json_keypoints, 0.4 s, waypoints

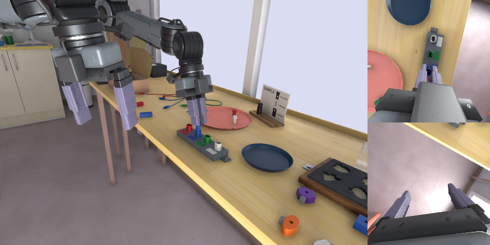R 386 39 164, 2 12 -99, 82 56 8, 94. L 310 311 68, 31 -1 -95, 0 -100 1, 14. Base. Camera 752 -43 312, -75 52 -41, 56 83 1
{"right": {"points": [383.3, 24.8, 283.0, 338.9, 7.0, 159.0, 432.6, 71.3, 168.7]}, "left": {"points": [272.3, 311.7, 182.3, 310.0, 293.9, 68.5, 310.0, 328.2, 68.3]}, "base": [0.0, 0.0, 0.000]}

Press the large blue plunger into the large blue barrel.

{"right": {"points": [383.2, 24.8, 282.7, 338.8, 6.9, 158.7, 432.4, 71.3, 168.4]}, "left": {"points": [272.3, 311.7, 170.3, 310.0, 300.8, 56.4, 310.0, 321.3, 56.3]}, "base": [-0.1, 0.1, 0.000]}
